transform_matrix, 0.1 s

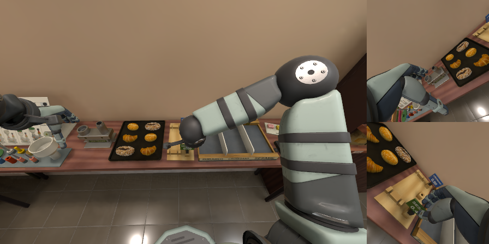R 458 -111 101, 0 0 -100, 97 -23 0, 16, tips 13 25 105, 20 54 105, 5 53 106, -8 33 55. L 458 251 280, 0 1 -100, -100 0 0, 81, tips 13 10 103, 18 -89 104, 3 -90 105, -11 -90 102. Base. Camera 133 -17 582, 68 -16 -71, -23 -97 0
right matrix: 0.230 0.973 -0.002 0.458 0.973 -0.230 0.003 -0.111 0.003 -0.003 -1.000 0.101; gripper: 0.016; thumb: 0.013 0.025 0.105; index: 0.020 0.054 0.105; middle: 0.005 0.053 0.106; ring: -0.008 0.033 0.055
left matrix: 0.000 -1.000 -0.001 0.458 -1.000 0.000 0.008 0.251 -0.008 0.001 -1.000 0.280; gripper: 0.081; thumb: 0.013 0.010 0.103; index: 0.018 -0.089 0.104; middle: 0.003 -0.090 0.105; ring: -0.011 -0.090 0.102
base: 0.000 0.000 0.000

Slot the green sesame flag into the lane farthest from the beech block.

right matrix: 0.230 0.973 -0.002 0.458 0.973 -0.230 0.003 -0.111 0.002 -0.002 -1.000 0.094; index: 0.020 0.054 0.106; ring: -0.009 0.034 0.055
